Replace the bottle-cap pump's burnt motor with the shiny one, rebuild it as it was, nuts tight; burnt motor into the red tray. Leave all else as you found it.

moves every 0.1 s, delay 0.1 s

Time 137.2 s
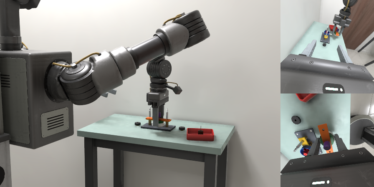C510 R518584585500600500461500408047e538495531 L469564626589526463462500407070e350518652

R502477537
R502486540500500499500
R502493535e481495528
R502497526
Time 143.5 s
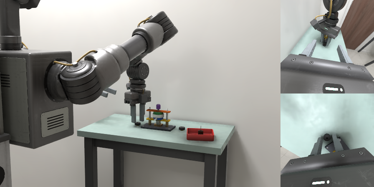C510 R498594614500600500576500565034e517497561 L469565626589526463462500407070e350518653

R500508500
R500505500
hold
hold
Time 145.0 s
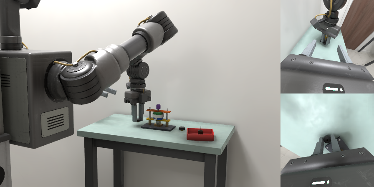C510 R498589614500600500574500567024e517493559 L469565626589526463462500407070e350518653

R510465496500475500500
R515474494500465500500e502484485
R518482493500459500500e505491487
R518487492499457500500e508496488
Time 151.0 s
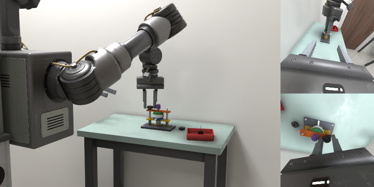C510 R510577609500600500404500474029e523489550 L469565626589526463462500407070e350518652

R501500500500440500500e498496499
R500500499500440500500
R500500500500440500500e501501500
R500500500500441499500
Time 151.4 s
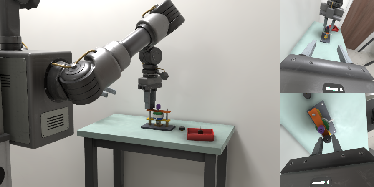C510 R511577609500600500460500408029e522488550 L469565626589526463462500407070e350518653

R500500500500441500500e501501500
R499500500500440500500
R500500500500439500500e502502499
R500500500500440500500
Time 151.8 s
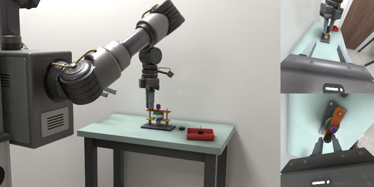C510 R510577609500600500546500411029e522488550 L469565626589526463462500407070e350518653

R500500500500440500500e502502499
R500499499500440500500
R500500499500440500500e501501499
R500500500500440500500
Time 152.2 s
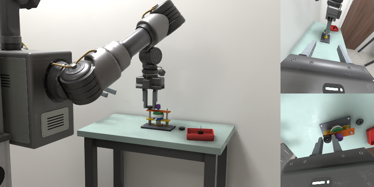C510 R511577609500600500598500480029e522488550 L469565626589526463462500407070e350518653

R500500500500440500500e500500500
R500499500500440500500
R500500500500440500500e501501500
R500500500500439500500e501502500
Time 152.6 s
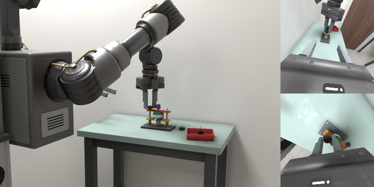C510 R511577609500600500577500564029e522488550 L469565626589526463462500407070e350518652

R500500500500442500500e502502500
R500500500500452500500e502502500
R500500500500467500485
R500500500500486500500
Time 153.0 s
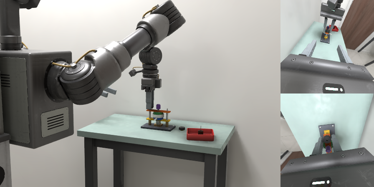C510 R511577609500600500517500599029e522488550 L469565626589526463462500407070e350518653

R500499500500506500500
R500500500500530500500
R500500500500550500500
R500500500500559500500
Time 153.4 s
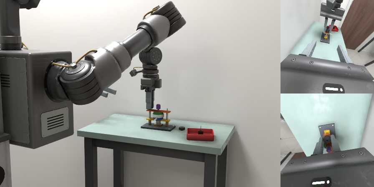C510 R511577609500600500552500585024e523490550 L469565626589526463462500407070e350518653

R500500500500560500500
R500500500500560500500e501501500
R500500500500560500500
R500500500500560500500e499498500
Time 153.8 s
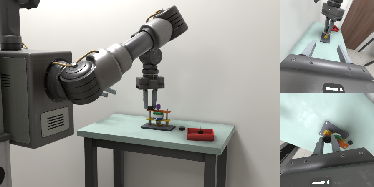C510 R511577609500600500599500512024e525493550 L469564626589526463462500407070e350518653

R500500500500560500500
R500500500500560500500e499500500
R500500500500560500500e498498500
R500500500500559500500e498497500
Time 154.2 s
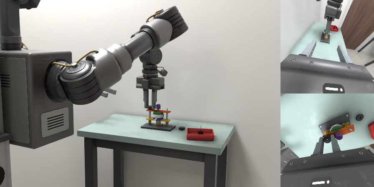C510 R511577609500600500573500431024e524492550 L469565626589526463462500407070e350518652

R500500500500561500500e499498500
R500500500501561500500
R500500500500560500500e500500500
R500500500500560500500
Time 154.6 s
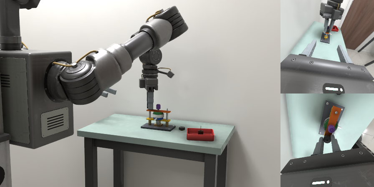C510 R511577609500600500491500400024e525492550 L469565626589526463462500407070e350518653

R500500500500560500500e499498500
R500500500500559500500
R500500500500559500500e499499500
R500500500500560500500e499498500
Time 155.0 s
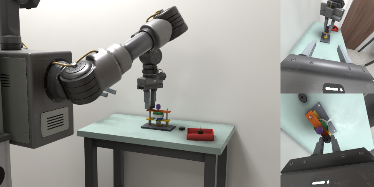C510 R511577609500600500417500445024e525492550 L469565626589526463462500407070e350518653

R500500501500560500500e500500500
R500500501500560500500e499499500
R500500501500558500500
R500500500500548500500
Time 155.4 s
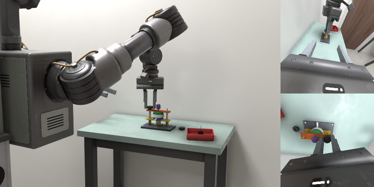C510 R511577609500600499404500529024e525493551 L469565626589526463462500407070e350518652

R500500500501535500500
R500500500500519500500
hold
hold
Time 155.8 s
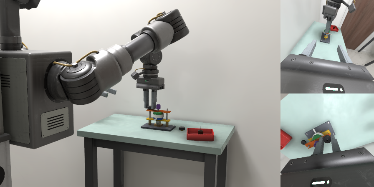C510 R511577609500600500419500559024e526495551 L469565626589526463462500407070e350518652

R500500501500495500510e497495500
R500500501500487499505
R500500501500468500500
R500500500500450500500
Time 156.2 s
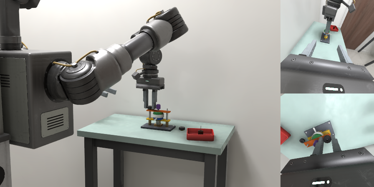C510 R511577609500600500408500538029e525493551 L469565626589526463462500407070e350518653

R500500499500442500500e495490498
R499499499500440500500
R499499500500439500500
R500500500500440500500
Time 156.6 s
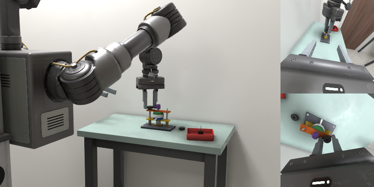C510 R510577609500600500412500453029e523489550 L469565626589526463462500407070e350518653

R501500500500440500500
R500500500500440500500e500500499
R499500500500439500500
R500500500500440500500e500499499
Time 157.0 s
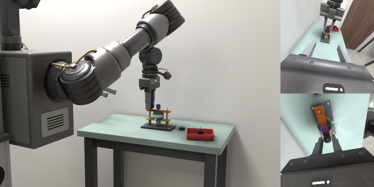C510 R510577609500600500481500402029e522488550 L469565626589526463462500407070e350518652

R500499500500440500500e501500499
R500500500500440500500
R500500500500440500500e501501500
R500499500500440500500
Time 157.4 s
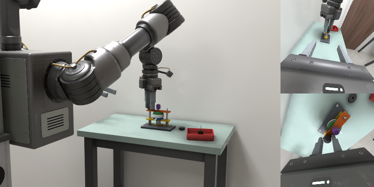C510 R511577609500600500565500424029e522488550 L469565626589526463462500407070e350518652

R500500500500440500500e502502499
R500500500500440500500
R500500500500440500500e502502499
R499499500500441500500
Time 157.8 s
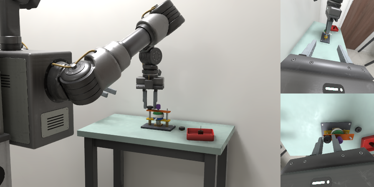C510 R511577609500600500600500503029e522488550 L469565626589526463462500407070e350518652

R500500499500440500500e502501499
R500500499500439500500
R500500500500441500500e501501500
R500500500500442500500
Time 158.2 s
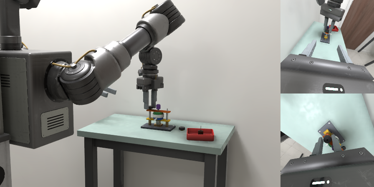C510 R511577609500600500569500573029e522488550 L469565626589526463462500407070e350518653

R500500500500452500500e501502500
R500500500500466500485
R500500500500486500500e502504501
R500500500500506500500
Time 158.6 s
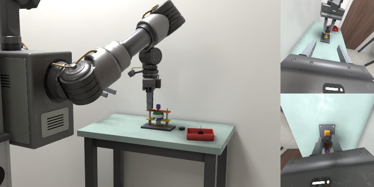C510 R511577609500600500514500599024e522489550 L469565626589526463462500407070e350518652

R500500500500531500500
R500500500500550500500
R500500500500558500500
R500500500500560500500e503504500
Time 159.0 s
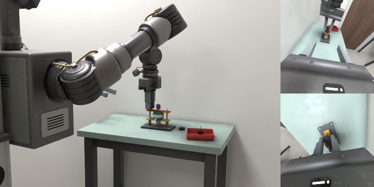C510 R511577609500600500569500572024e524492550 L469565626589526463462500407070e350518652

R500500500501561500500e500500500
R500500500501560500500e501500499
R500500500500559500500e500499499
R500500500500560500500
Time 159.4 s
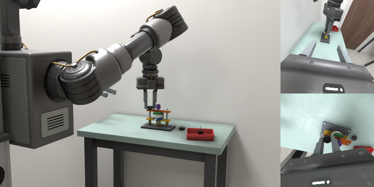C510 R511577609500600500600500491024e525492550 L469565626589526463462500407070e350518653

R500500500500561500500e500499499
R500500500500561500500
R500500500500561500500e499497499
R500500500501560500500
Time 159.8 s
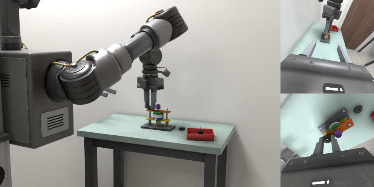C510 R511577609500600500554500416024e525492550 L469565626589526463462500407070e350518653

R500500500501559500500e499498499
R500500500500560500500
R499500500500560500500e500500500
R499500500500560500500e499498500
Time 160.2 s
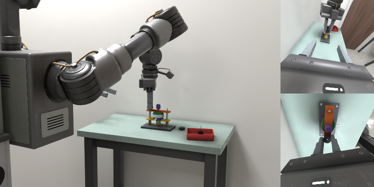C510 R511577609500600500479500402024e525493550 L469565626589526463462500407070e350518653

R499500500501560500500e500500500
R500500500501560500500e500499499
R500500500501560500500
R500500501501560500500e500500500
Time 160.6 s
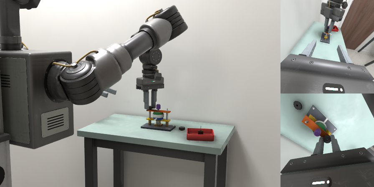C510 R511578609500600500407500464024e525493550 L469565626589526463462500407070e350518653

R500500501500560500500e500499499
R500500501500557500500
R500500501500547500500e503505500
R500500501501536500500e499497499
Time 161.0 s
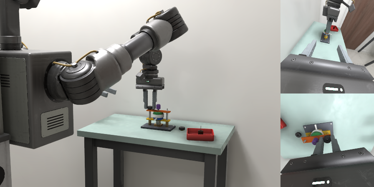C510 R511578609500600499410500544024e525494551 L469565626589526463462500407070e350518653

R500500500501519500500
hold
R500500500500501500500
hold
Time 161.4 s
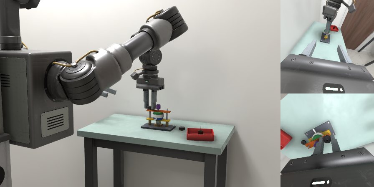C510 R511578609500600500419500559024e525493550 L469565626589526463462500407070e350518653

R500500501500499500510
R500500501500495500505
R500500501500487500500
R500500500500469500500e496493499
R499499499500451500500
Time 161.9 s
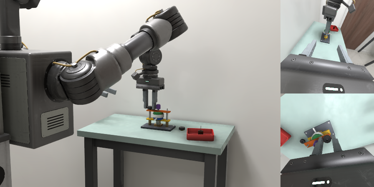C510 R511578609500600500411500546029e524491550 L469565626589526463462500407070e350518653

R500499499500442500500
R500500500500440500500
R500500500500439500500
R500500500500440500500e498497500
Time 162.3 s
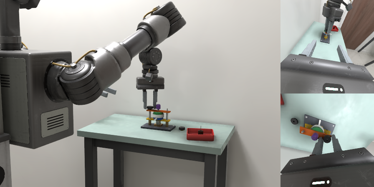C510 R511578609500600500407500463029e522488550 L469565626589526463462500407070e350518653

R500500499500441500500e501502501
R500500500500440500500
R500500500500440499500e499499500
R500499500500441499500
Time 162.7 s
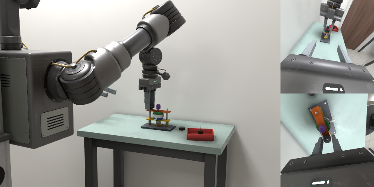C510 R511578609500600500471500404029e522488550 L469565626589526463462500407070e350518653

R500500500500441500500e501502500
R500500500500439500500
R500500500500440500500e502502500
R500499500500440500500
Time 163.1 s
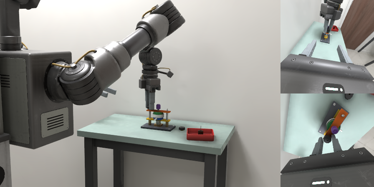C510 R511578609500600500556500417029e522488550 L469565626589526463462500407070e350518652

R500500500500439500500e501502500
R500500500500440500500
R500500500500441500500e501501500
R499499500500440500500
